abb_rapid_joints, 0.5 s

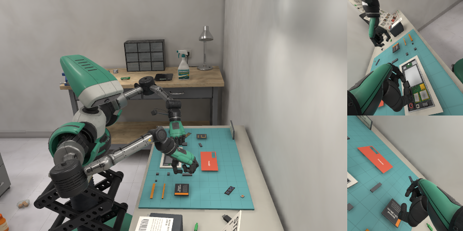R joints 135 71 -108 118 80 -65 40, 543 -241 85, 0 -1 -100, 98 18 0, 10, tips 18 30 106, 18 65 108, 6 43 74, -10 40 66, -21 39 60. L joints 123 45 -102 110 115 -52 -22, 481 22 48, 0 1 -100, -17 99 1, 6, tips 18 -31 107, 18 -61 109, 6 -45 63, -10 -43 56, -22 -42 51. Torso joints 141. Base. Camera 583 -1165 752, -8 91 -40, 100 6 -4
T_ROB_R: MoveAbsJ [134.7,71.2,-107.7,118.1,80.0,-65.2,39.7], vmax, fine, tool0;
T_ROB_R: g_MoveTo 9.6;
T_ROB_R: Set_thumb [17.5,29.6,106.3];
T_ROB_R: Set_index [17.9,65.0,108.0];
T_ROB_R: Set_middle [6.4,43.4,74.1];
T_ROB_R: Set_ring [-9.8,40.0,65.9];
T_ROB_R: Set_little [-21.3,39.1,59.6];
T_ROB_L: MoveAbsJ [122.9,44.9,-101.9,109.9,114.5,-51.6,-22.0], vmax, fine, tool0;
T_ROB_L: g_MoveTo 6.5;
T_ROB_L: Set_thumb [18.3,-31.2,106.7];
T_ROB_L: Set_index [17.9,-60.6,108.6];
T_ROB_L: Set_middle [6.3,-44.7,62.8];
T_ROB_L: Set_ring [-10.0,-43.1,55.7];
T_ROB_L: Set_little [-21.9,-41.8,50.7];
Set_torso [140.6];
Set_base [0.0,0.0,0.0];

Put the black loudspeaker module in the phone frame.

T_ROB_R: MoveAbsJ [134.9,71.2,-107.6,118.2,80.1,-65.4,39.7], vmax, fine, tool0;
T_ROB_R: g_MoveTo 9.4;
T_ROB_R: Set_thumb [17.5,29.8,106.3];
T_ROB_R: Set_index [17.6,65.5,108.1];
T_ROB_R: Set_middle [5.7,43.6,74.1];
T_ROB_R: Set_ring [-9.9,40.6,65.0];
T_ROB_R: Set_little [-20.9,39.2,59.1];
T_ROB_L: MoveAbsJ [120.4,31.0,-100.7,106.8,113.8,-48.2,-20.5], vmax, fine, tool0;
T_ROB_L: g_MoveTo 0.0;
T_ROB_L: Set_thumb [18.1,-36.0,104.0];
T_ROB_L: Set_index [19.0,-53.1,104.8];
T_ROB_L: Set_middle [6.3,-44.7,62.7];
T_ROB_L: Set_ring [-10.1,-43.4,55.6];
T_ROB_L: Set_little [-21.5,-41.8,50.6];
Set_torso [139.2];
Set_base [-0.1,0.0,0.0];
